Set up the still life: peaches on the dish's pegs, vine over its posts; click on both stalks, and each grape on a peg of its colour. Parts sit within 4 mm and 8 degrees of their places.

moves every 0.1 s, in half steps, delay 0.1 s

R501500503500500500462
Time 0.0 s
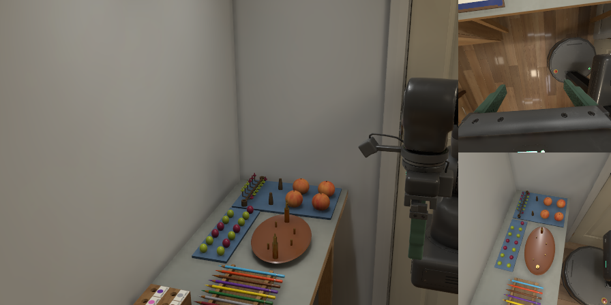C520 R571607426500600500536500593110e623512493

R498500513
R495504533
R491506559
R487510583
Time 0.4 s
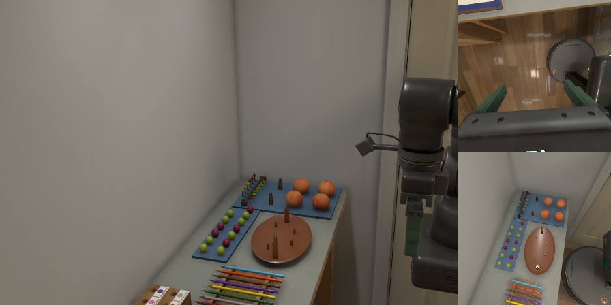C520 R570608431500600500536500593110e623511495

R485512599
R483514605
R484516608
R484516608
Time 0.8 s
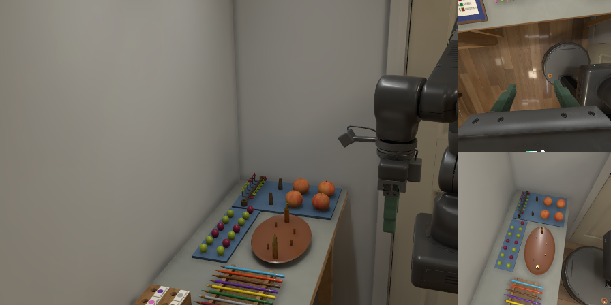C520 R566610451500600500536500593072e627509505

R484514608
R484514608
R486514609
R486514609
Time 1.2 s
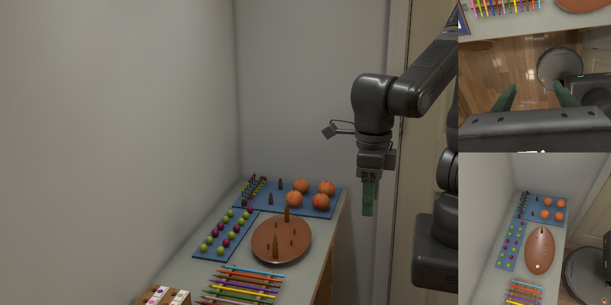C520 R563614474500600499536500593072e631508514

R486514609502498501500
R488516609
R488516609
R488514609
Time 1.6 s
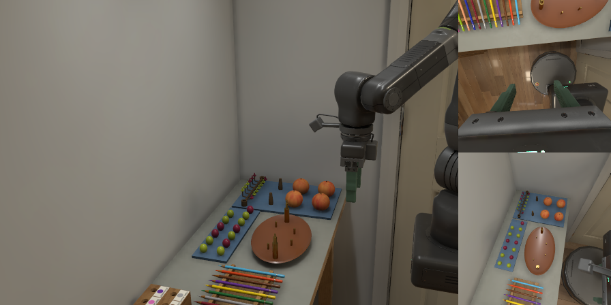C520 R560617497500600499535501594072e635508517

R488514609
R490516610
R491516608
R493516609
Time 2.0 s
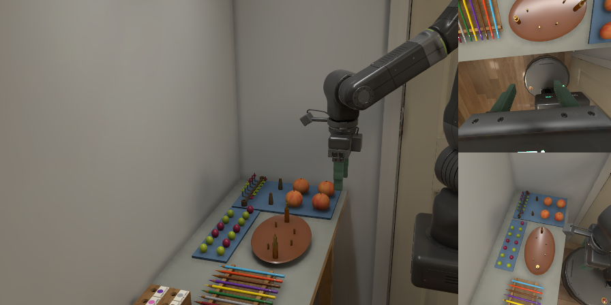C520 R558621520500600499535501594072e634508517

R494514608
R497514607
R497514595
R499510579
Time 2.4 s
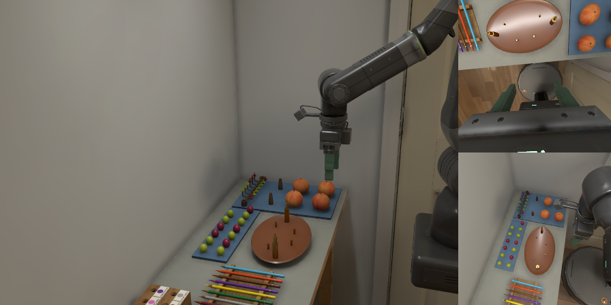C520 R557624542500600499535501594072e627508518

R501508559501498498500
R501506544
R500508549
R502512567502500501500
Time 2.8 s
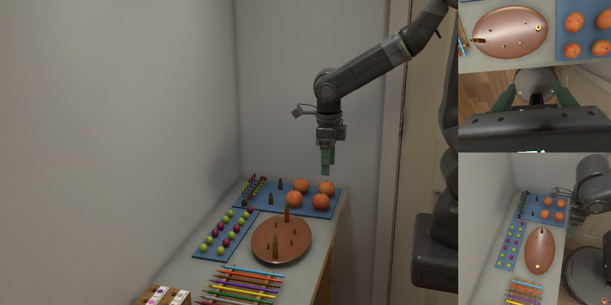C520 R557626554501600499534501594072e622509521

R504520585
R505528598
R507538599
R506548597
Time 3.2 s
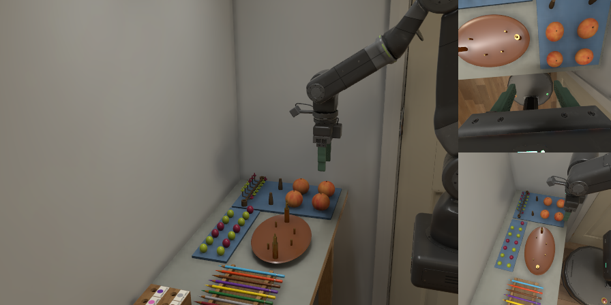C520 R558631573500600499534501594072e614511528

R505560581
R502572564
R503570541
R502554518
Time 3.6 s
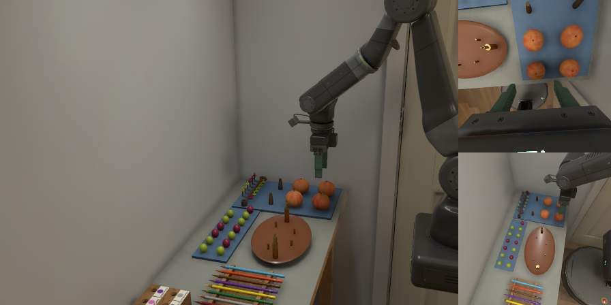C520 R559644589500600499534501594072e601516541

R502532504
hold
hold
R501498498
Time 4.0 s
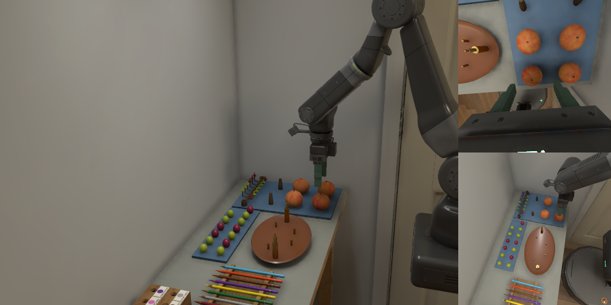C520 R559650591500600500534500594072e596520546

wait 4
R502514494
R501530491
R502544489
R501548491
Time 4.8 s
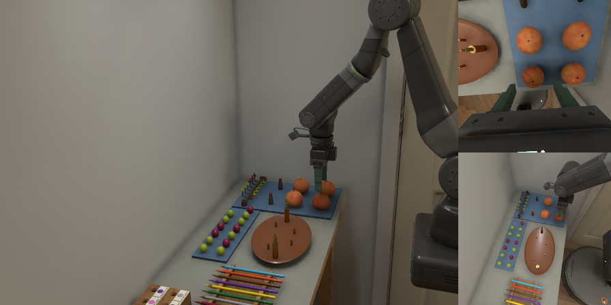C520 R559655590500600500534500594072e594521546

R501552491
R501552496
R501542498
R501530498
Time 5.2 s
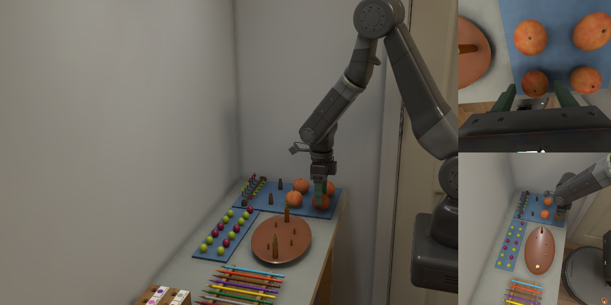C520 R559666589500600500534500594072e586526551

R501516498
hold
hold
R503498499500500500478
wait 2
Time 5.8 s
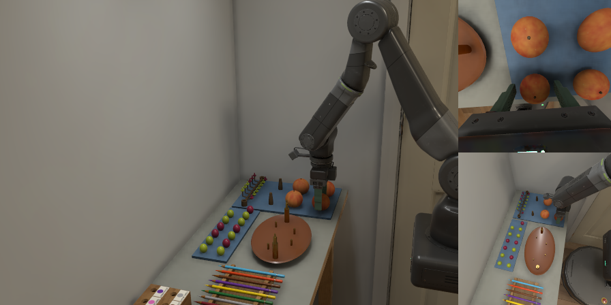C520 R559669589500600500534500594072e583528553

hold
hold
hold
R501496498
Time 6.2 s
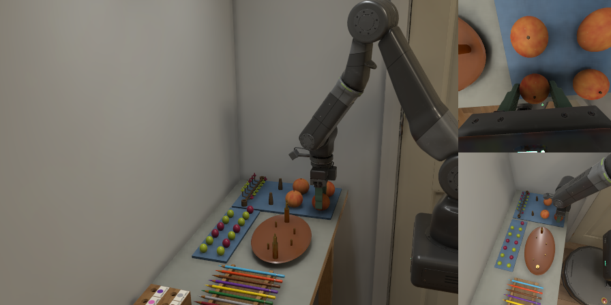C520 R559669589500600500534500594055e583528553

R501482496
R498468492
R488462475
R477464455500498500500
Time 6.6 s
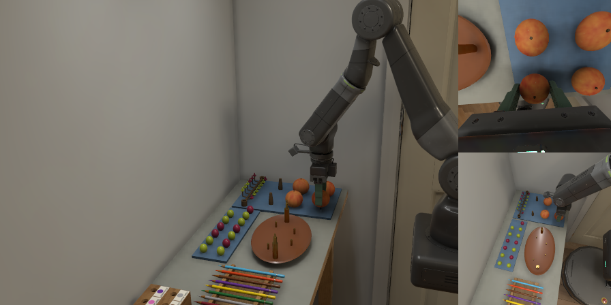C520 R559665587500600500534500594055e585526551

R464472432500496500500
R457480414500496500500
R453488407500494500500
R451494406499494502500
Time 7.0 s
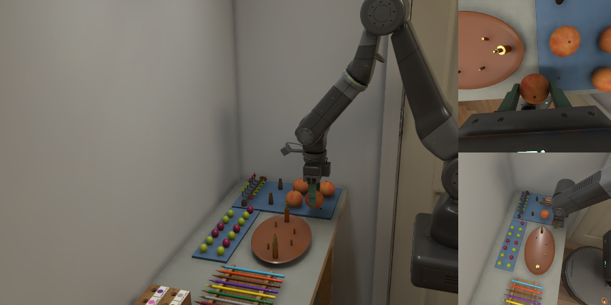C520 R551659572501600500532499595055e587522540

R450496407499494502500
R450498407499494502500
R448500406500494500500
R451500408
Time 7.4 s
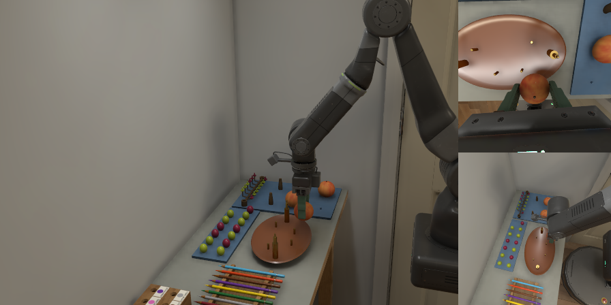C520 R540659552500600500528499596055e583522529

R457502417497496501500
R466504433
R478510458
R489512478
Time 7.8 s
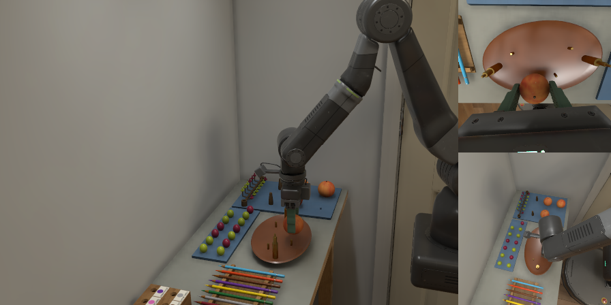C520 R531660536501600500525500597055e579524520

R496508492
hold
hold
hold
hold
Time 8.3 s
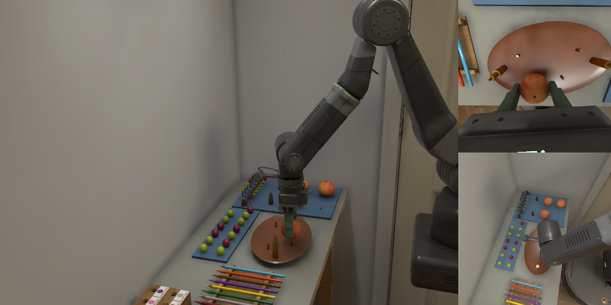C520 R530662534500600499525500597055e577525518

hold
R503498502
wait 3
R503500499
R504506501
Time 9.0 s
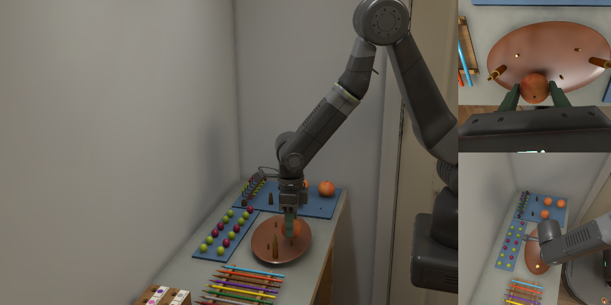C520 R530662535500600499525500597055e577525518

R503510502
R502510501
R500508500
R501508498
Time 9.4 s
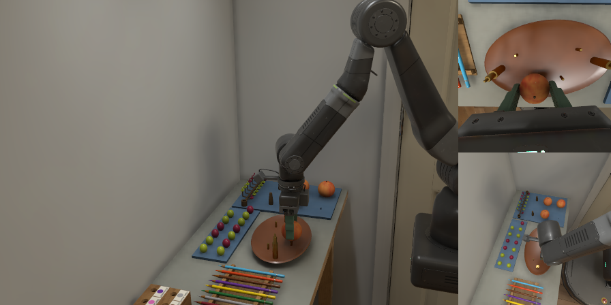C520 R530663535500600499525500597055e576526518

R502508501
R502510501
R503510499
R503508499
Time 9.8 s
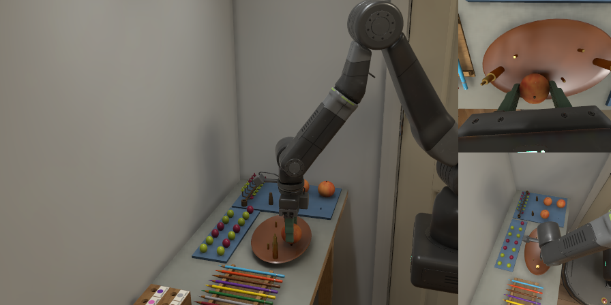C520 R530666535500600499525501597055e574527518

R502508501
R502508501
R503506499
R503502499
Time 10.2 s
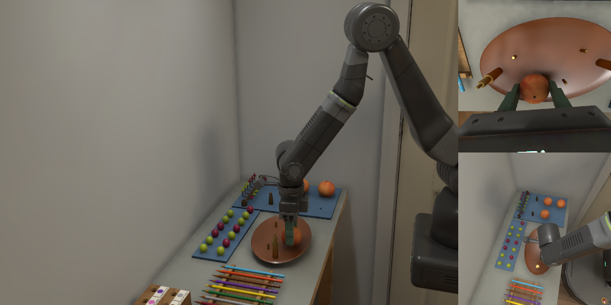C520 R530668535500600499525501597055e572528518

R503502499
hold
R503498499
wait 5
R502498501502500501510
R502500501502500501507
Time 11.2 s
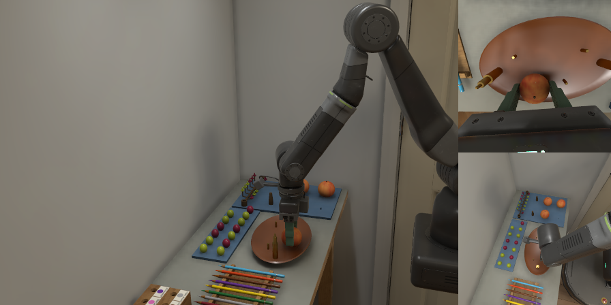C520 R530668535500600500525500597055e572528518

R503500499500500500500
hold
hold
R502498501
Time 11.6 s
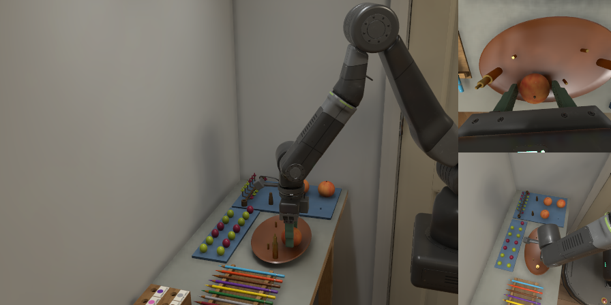C520 R530668535500600500525500597062e572528518

R502492501
R502474501
R503452499
R501432498
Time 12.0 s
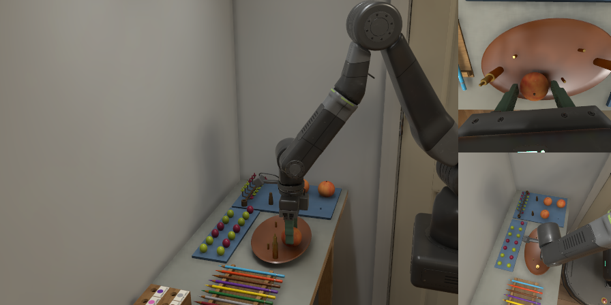C520 R530665535500600500525500597062e574527518

R502428501
R502442508500498500500
R505462521500494500500
R509478547500488500500
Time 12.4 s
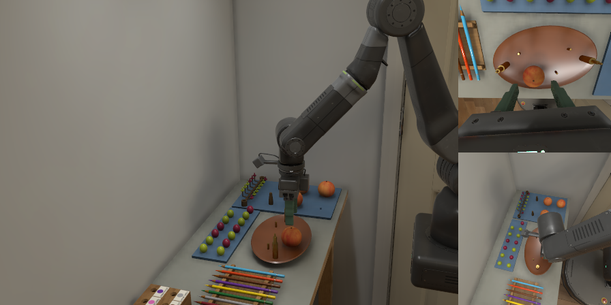C520 R531652536500600500524500597062e585521518

R512486571500480500500
R514494590500472500500
R516496593500466500510
R517498592501464498500
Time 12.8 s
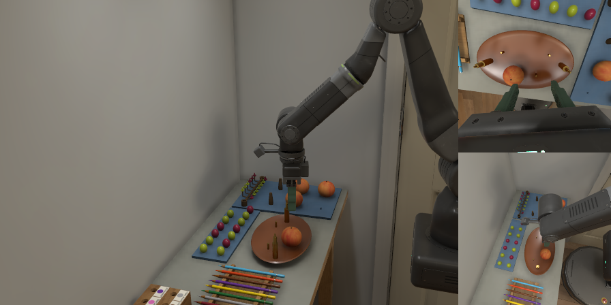C520 R533649552500600499508501600062e587520525

R516498589503464499500
R515500588502464501500
R515502588500464500500
R516506593500464500500
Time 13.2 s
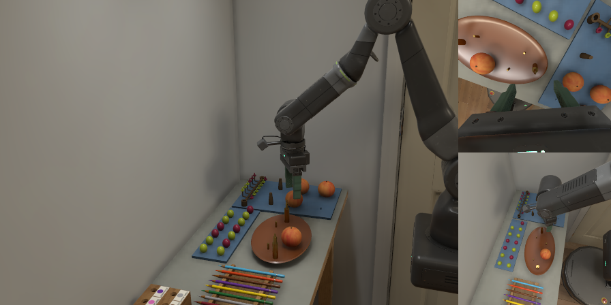C520 R536649571500600500481500598072e587521534

R516512596502466501500
R516520593502474501500
R515528581503482499500
R510532553
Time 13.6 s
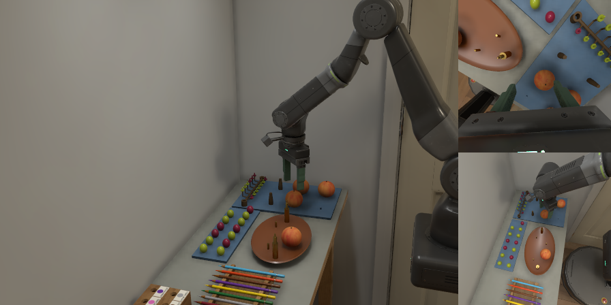C520 R539653591500600499460500592072e584525546

R506528523
R503514507
R503504499500500500500
hold
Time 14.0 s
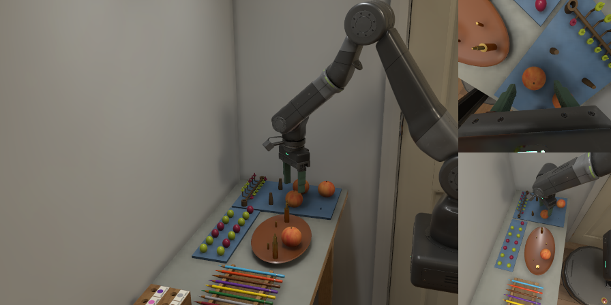C520 R540658596500600500458500591072e581529551

hold
hold
hold
R499498497
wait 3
R502512497
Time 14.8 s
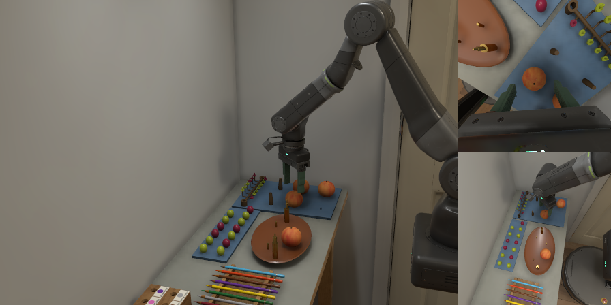C520 R539658596500600500458500591072e581529551

R501526496
R499538497
R501544498
R501538498
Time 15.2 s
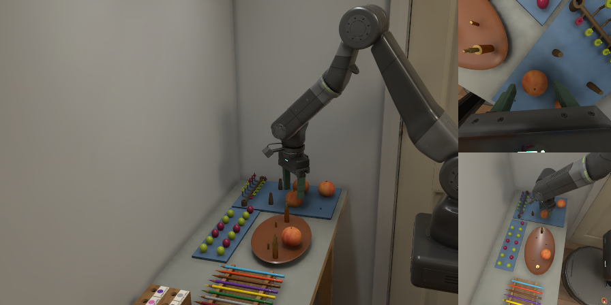C520 R539664596500600500458500591072e578532553

R501528498
R501512498
R504504498
hold
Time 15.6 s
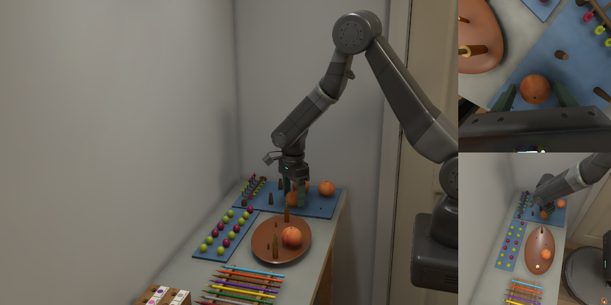C520 R539669596500600500458500591072e575535555

R501498498500500500478
hold
hold
hold
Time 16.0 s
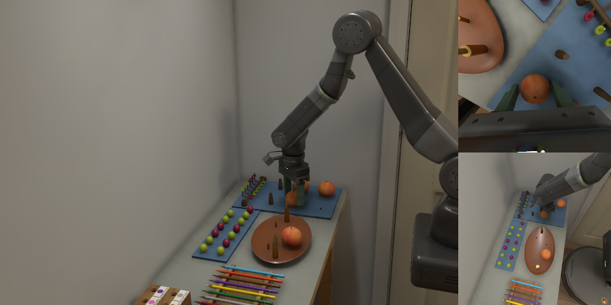C520 R539669596500600500458500591055e575535555

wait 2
R501488498
R501470498
R500446493
R500426483
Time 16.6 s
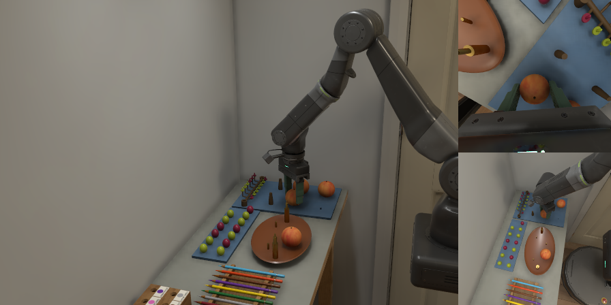C520 R539666596500600500458500591055e576533554

R497422462500498500500
R495430441500494500500
R492448419500494500500
R490466406500494500500
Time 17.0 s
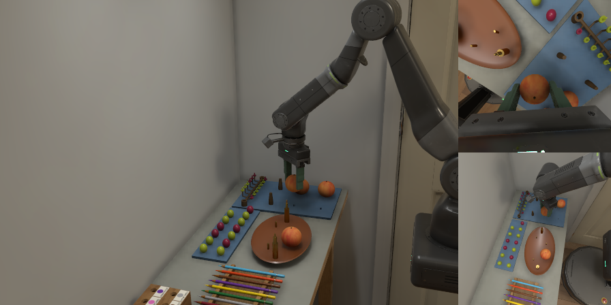C520 R538651588500600500456500590055e585525545

R491484397500494500500
R489494396498494499500
R490504401497494501500
R492516409499496502500
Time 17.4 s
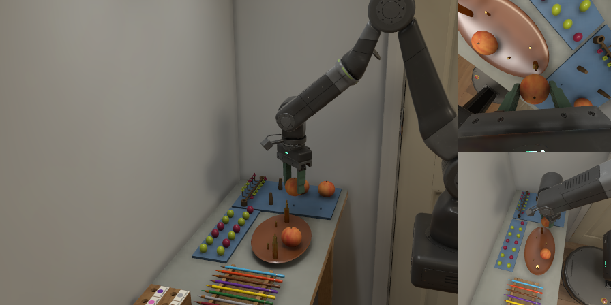C520 R536647567501600501453500588055e588520533

R495534426499496502500
R495554448
R497558469
R500550486
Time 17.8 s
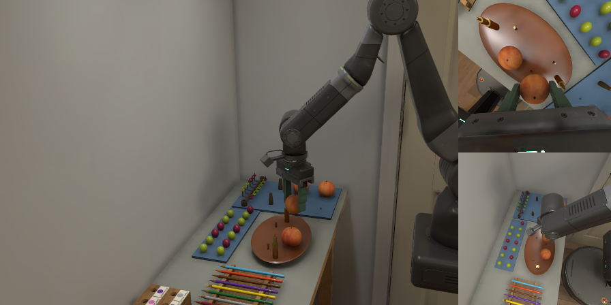C520 R534654551500600500450500587055e584521526

R502532497
hold
hold
hold
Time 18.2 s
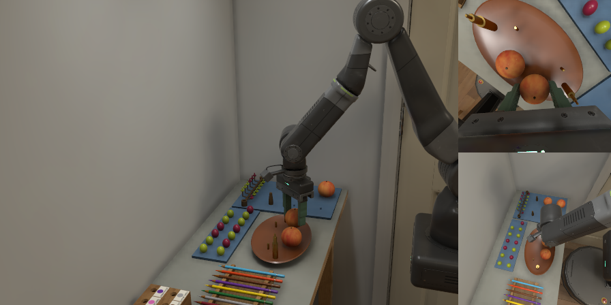C520 R534662550500600500450500587055e578525527

hold
R500500500
R502500501
hold
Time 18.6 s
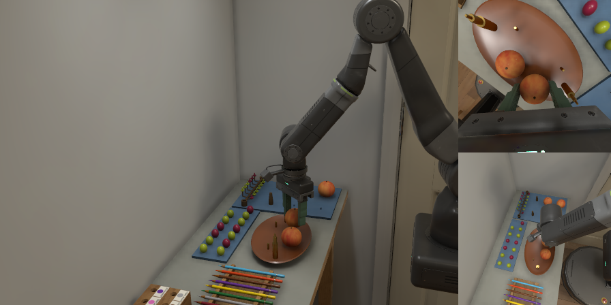C520 R534662550500600500450500587055e578525527

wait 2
R500502500
R500506500
R501508498
R501508498
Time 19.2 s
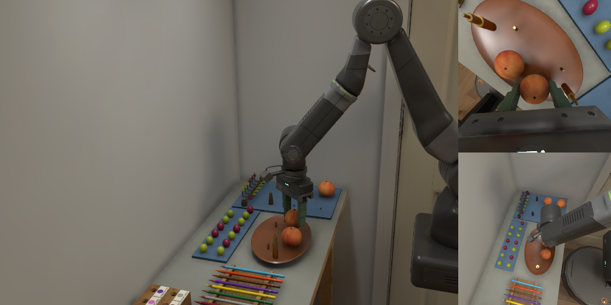C520 R534663550500600500450500587055e578525527

R501508498
R502510501
R503510499
R503508499
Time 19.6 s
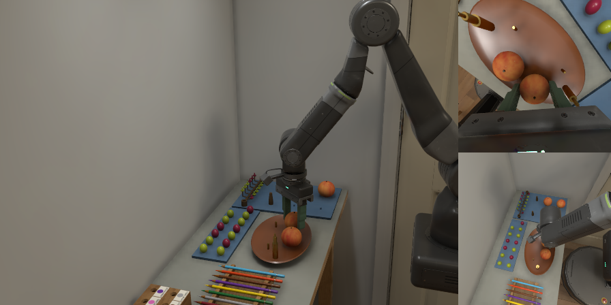C520 R534665550500600500450500587055e576527527

R503508499
R502508501
R502508501
R503508499
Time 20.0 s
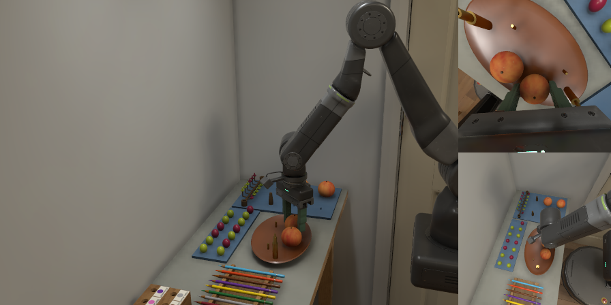C520 R534667550500600500450500587055e574528527

R503508499
hold
R503498499
hold
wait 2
